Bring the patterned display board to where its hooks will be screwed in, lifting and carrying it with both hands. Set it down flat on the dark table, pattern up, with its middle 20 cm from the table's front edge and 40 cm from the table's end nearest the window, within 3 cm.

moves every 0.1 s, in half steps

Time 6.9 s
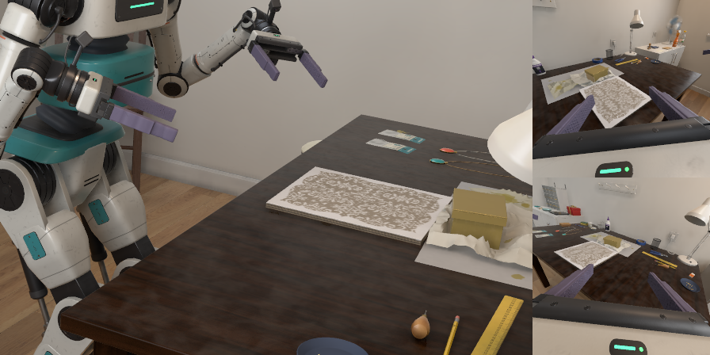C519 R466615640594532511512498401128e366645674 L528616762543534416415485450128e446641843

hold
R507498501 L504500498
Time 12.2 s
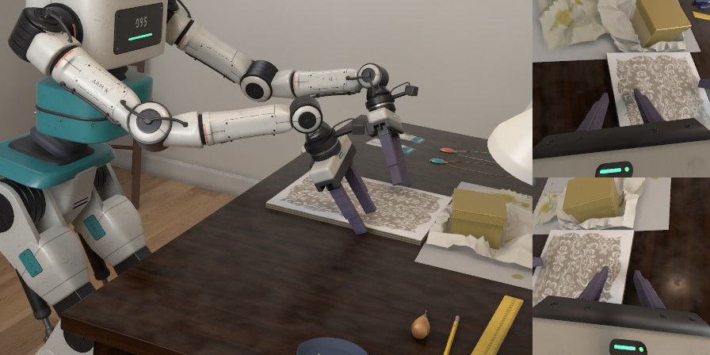C519 R565667673556582509468533411060e453625667 L592667737531582452457467416060e505627800

R501510502
L499512498501500502500
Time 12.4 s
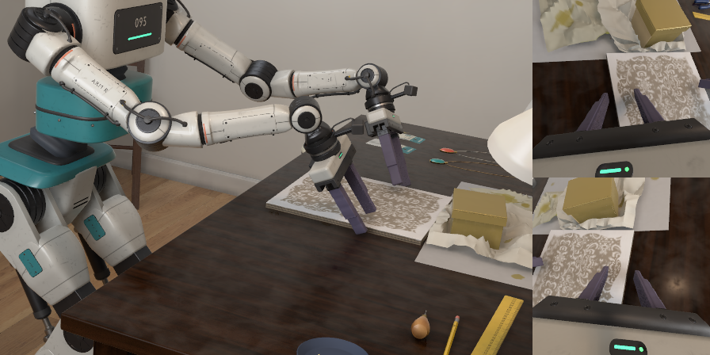C519 R565667673557582509468532411060e453625667 L592667737532582452457467416060e505627800

hold
hold
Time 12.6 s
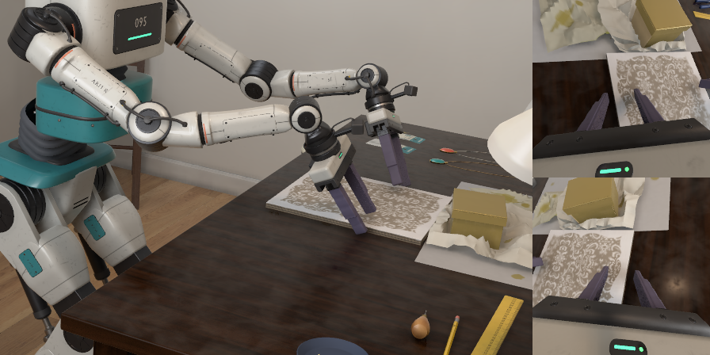C519 R565667673557582509468532411060e453625667 L592667737532582452457468416060e505627800

R502504506 L498506494
R505500511 L496500491
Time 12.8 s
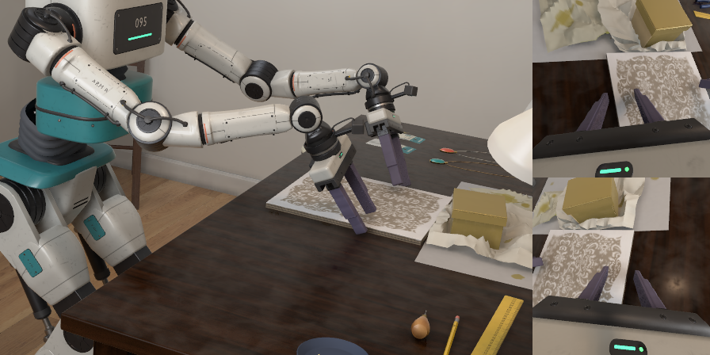C519 R565667673557582509468532411060e453625667 L592667737532582452457468416060e505627800

R508498518 L492500482
R512498523 L490500476
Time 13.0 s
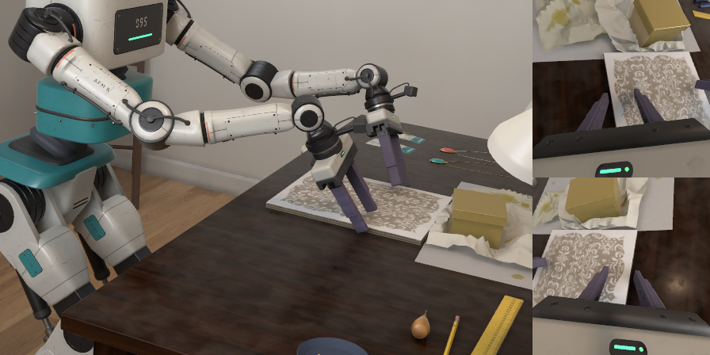C519 R566667676556582509468532411060e453625668 L591667735531582452457468416060e505627800

R512498523 L489500474
R509498522 L490498476
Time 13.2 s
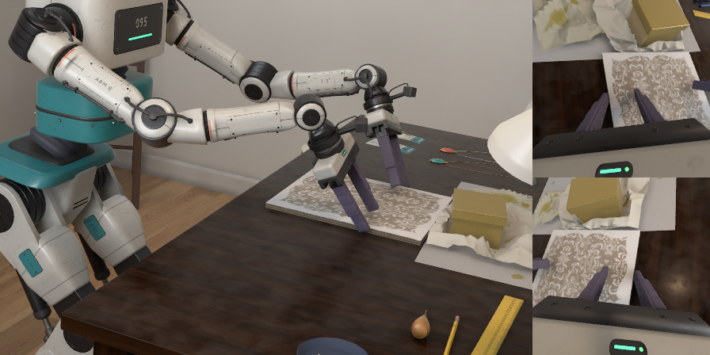C519 R566667676556582508467532411061e454624670 L591667734532582453457468415061e504627799

R509494522e506490504 L489494474
R507488523e503490497 L489490474
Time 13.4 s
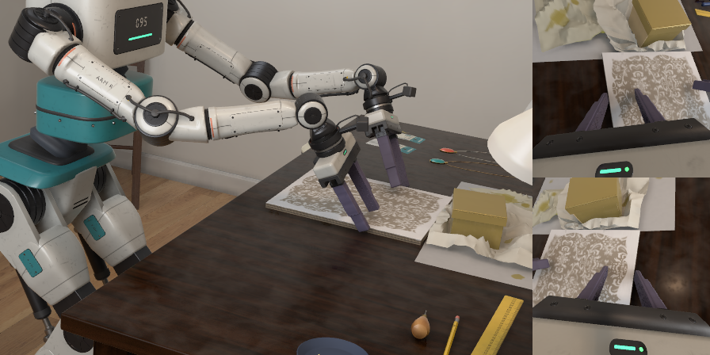C519 R567667676555583507466530411062e455622670 L591667733532583455458470415062e504627798

R507484523 L490484476
R508478525 L491478478
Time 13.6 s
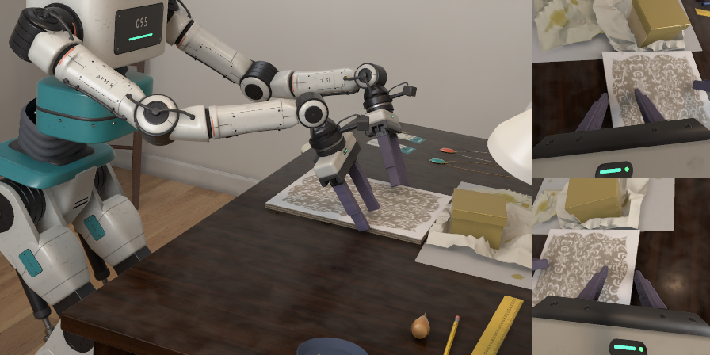C519 R567666676555583506466529411062e455622669 L591666733532583455458470414062e505627798

R508480525
hold
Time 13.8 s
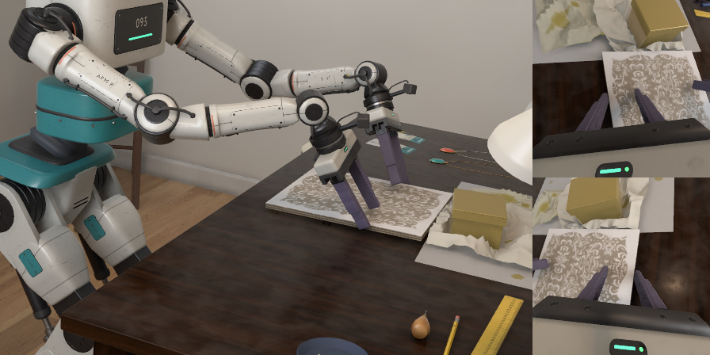C519 R567665676555583506466529411062e455621669 L591665733532583455458470414062e505627798

R508488525
hold
R506488526 L491490478
R499490529 L483490481
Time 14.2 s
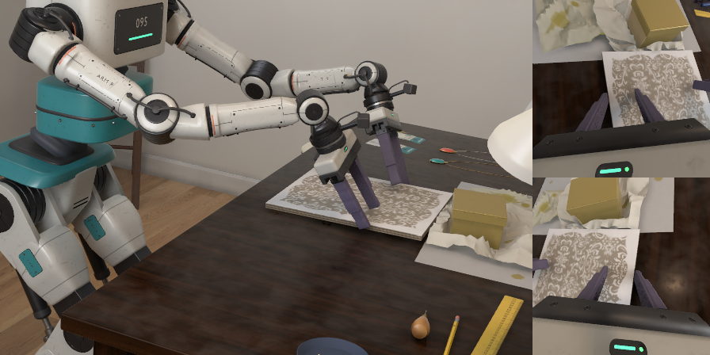C519 R567665676555583506466529411062e455621669 L591665733532583455458470414062e505627798

R488490533 L470490486
R468490542 L450492495e479540522
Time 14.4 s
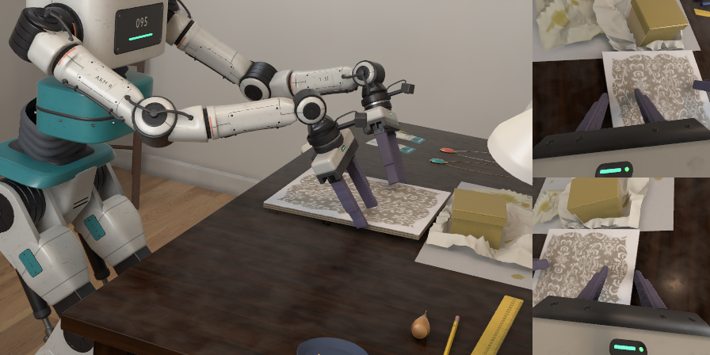C519 R565665677555583506466529411062e454623668 L590665734532583455458470414062e504629800

R449490549 L434492502e470552532
R438492554 L422492506
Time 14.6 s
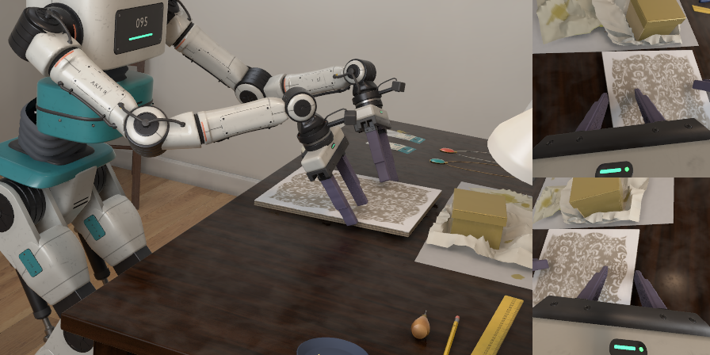C519 R559665680555583506466529411063e450629665 L583665737533583455458470414062e501634804

R435492557 L419492508
R433492558 L420494510
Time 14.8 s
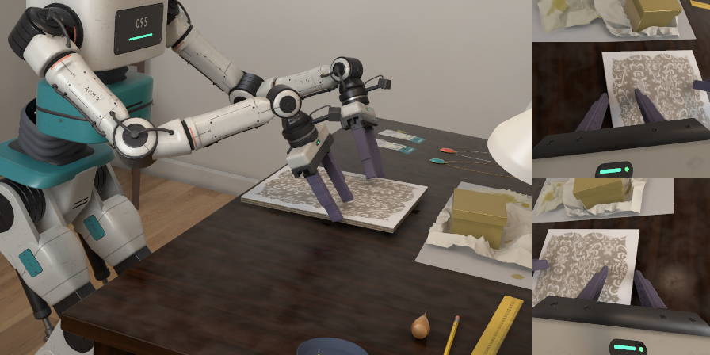C519 R551665683555583505465529411063e445634662 L575665740533583455458471414063e497639810

R436492555 L421494507
R447494550 L432496503
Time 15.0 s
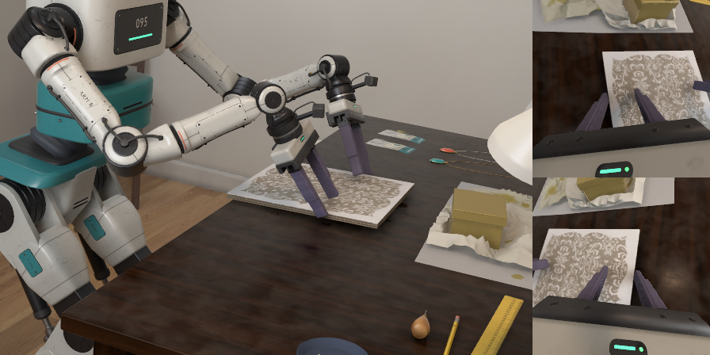C519 R544665686556583505465529411063e440638660 L568665743533583455458471414063e493643815

R462498544 L446498496e472524516
R477504533 L465506493
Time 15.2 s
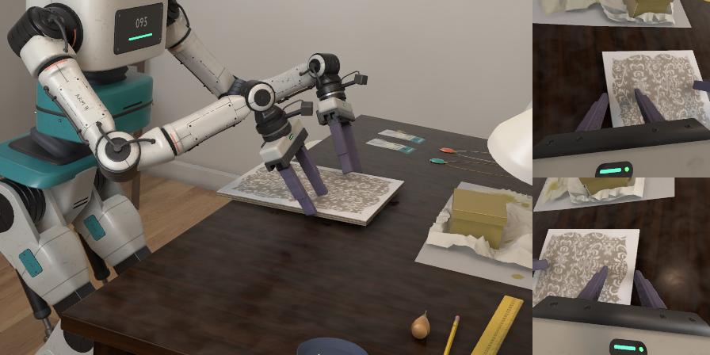C519 R539665688556583505465529411063e438640660 L563665745533583455458471414063e491645818

R487510521 L480510493
R492506508 L494506500
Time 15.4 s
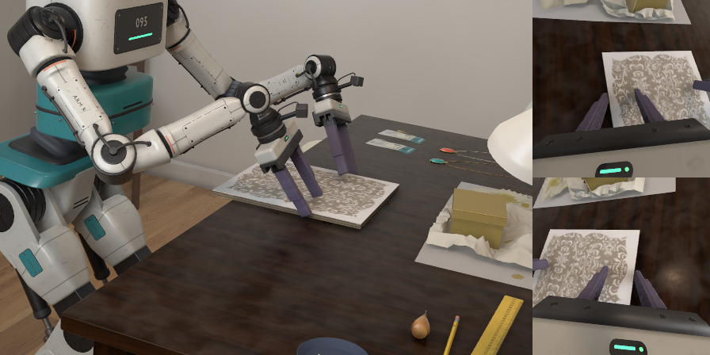C519 R537667689556583506466530411062e436641659 L561667746532583455458470415062e489646819

R490496498 L499498509493502503500
R485496495514498496500 L497496514489502505500
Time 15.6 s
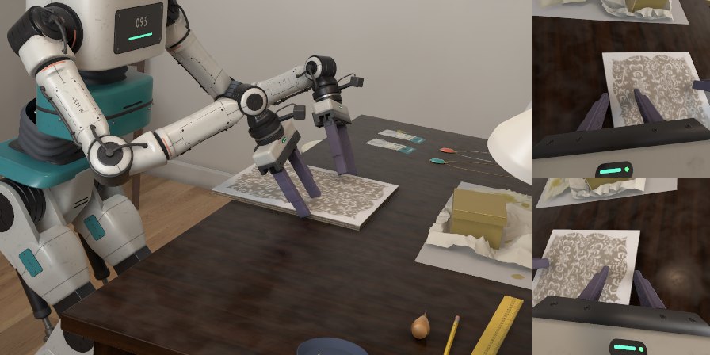C519 R536666689556582509467532411060e434642658 L561666747531582453457468416060e488646820

R477494497517500495500e466524491 L487494521486500508500
R450488506522502491500 L458488535480500510500
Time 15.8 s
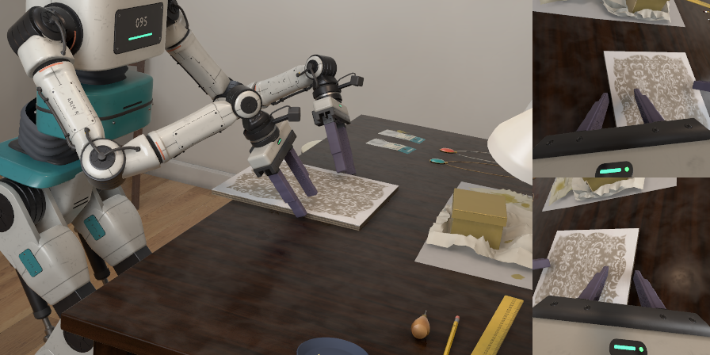C519 R535666688557581513468536413060e431644657 L561666748530581449457464417060e487647823

R421482513526502489500 L432480550475500513500
R406474520530502488500 L417474554471502514500e430528560
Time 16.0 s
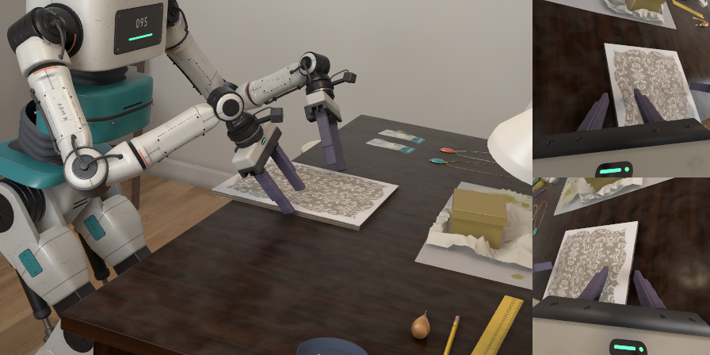C519 R525664690562576521469548418060e421649655 L553664754525577441460453421060e481650829

R404474525531502487500 L412474554470502517500e424528551
R408478528534502488500 L409478551469502519500e418526543
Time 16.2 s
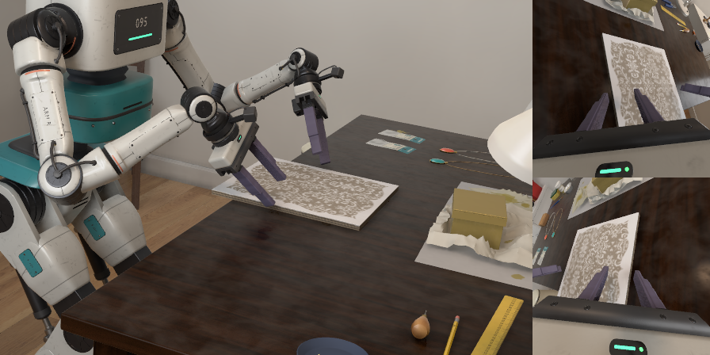C519 R515661692566570529471559424060e410653653 L543661760521571432463442428060e472653835

R411482531534502488500 L412482548467502520500e414524532
R419488530535502485500 L420488542466502518500e414524518
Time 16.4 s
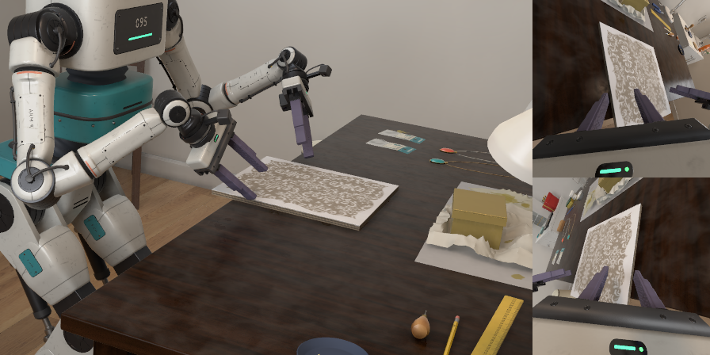C519 R505659696569562537474569433060e397656653 L534659766516563424467431436060e463656839

R428494526535502485500 L429494536466502518500
R440496518536502487500 L441496531466502518500
